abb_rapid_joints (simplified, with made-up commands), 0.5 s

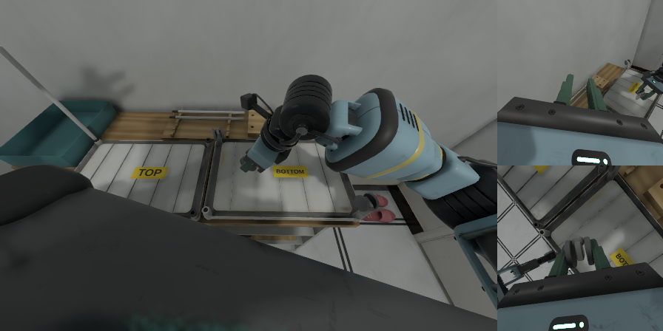R joints 98 12 -72 108 -106 83 13, 410 94 186, 9 44 -89, 98 -20 0, 38. L joints 61 88 22 115 -75 75 -15, 398 408 557, 87 -37 -34, -49 -75 -43, 26. Torso joints 442. Base. Head 17 54. Camera 164 21 524, 56 17 -81, 29 -96 0
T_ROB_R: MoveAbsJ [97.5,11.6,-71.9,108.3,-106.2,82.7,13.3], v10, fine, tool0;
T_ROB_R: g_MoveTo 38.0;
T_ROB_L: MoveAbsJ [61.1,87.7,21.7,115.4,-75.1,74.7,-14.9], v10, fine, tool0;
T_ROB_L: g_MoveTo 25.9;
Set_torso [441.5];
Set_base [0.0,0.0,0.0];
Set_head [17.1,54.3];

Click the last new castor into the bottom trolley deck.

T_ROB_R: MoveAbsJ [95.0,0.3,-77.6,106.1,-104.6,80.1,0.7], v300, fine, tool0;
T_ROB_R: g_MoveTo 28.1;
T_ROB_L: MoveAbsJ [61.0,87.8,21.6,115.4,-75.0,74.6,-14.8], v10, fine, tool0;
Set_base [-0.1,0.1,0.0];
Set_head [17.0,54.3];
